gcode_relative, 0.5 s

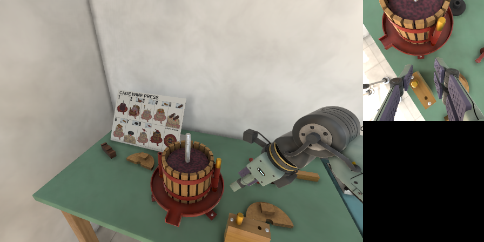R 590 -34 245, 26 36 -90, 82 -58 1, 38. Base. Camera 242 27 615, 82 26 -51, 30 -95 0

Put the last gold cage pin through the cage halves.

G91 G1 X-42.5 Y-27.2 Z-18.4 A0.3 B0.0 C3.5 S38.3
